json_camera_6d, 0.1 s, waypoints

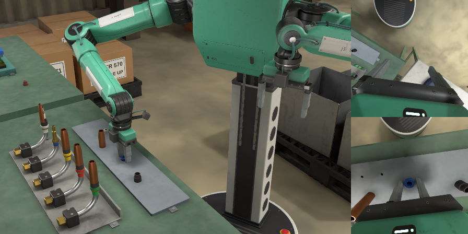R -182 140 1591, 1 88 47, 59 37 -72, 38. L 291 -26 1217, 1 88 47, 85 24 -46, 110. Base. Camera 884, -1 -88 -47
{"right": {"position": [-0.182, 0.140, 1.591], "rotation": [0.808, -0.288, 0.514, 0.589, 0.373, -0.717], "gripper": 0.038}, "left": {"position": [0.291, -0.026, 1.217], "rotation": [0.522, -0.407, 0.749, 0.853, 0.239, -0.465], "gripper": 0.110}, "base": [0.000, 0.000, 0.000]}

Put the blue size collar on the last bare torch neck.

{"right": {"position": [-0.182, 0.140, 1.591], "rotation": [0.806, -0.291, 0.516, 0.592, 0.370, -0.716], "gripper": 0.000}, "left": {"position": [0.291, -0.026, 1.217], "rotation": [0.522, -0.406, 0.750, 0.853, 0.239, -0.465], "gripper": 0.110}, "base": [0.000, 0.000, 0.000]}
